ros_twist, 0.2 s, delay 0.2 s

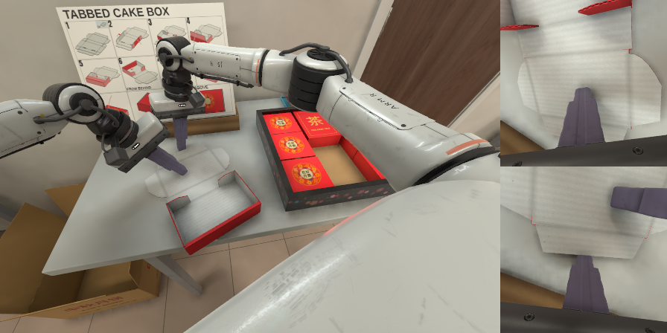R 620 -88 16, 6 21 -98, -6 98 20, 0. L 525 -56 16, 2 -43 -90, -5 90 -43, 0. Base. Head -32 48. Camera 136 -41 405, 57 -35 -74, -53 -85 0

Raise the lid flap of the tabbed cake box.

right_twist: {linear: {x: -0.007, y: -0.001, z: 0.024}, angular: {x: 0.00, y: 0.00, z: 0.00}}
right_gripper: {position: 0.000}
left_twist: {linear: {x: 0.000, y: 0.000, z: 0.000}, angular: {x: 0.00, y: 0.00, z: 0.00}}
left_gripper: {position: 0.000}
cmd_vel: {linear: {x: 0.000, y: 0.000}, angular: {z: 0.00}}
head: {pan: 0.00, tilt: 0.00}
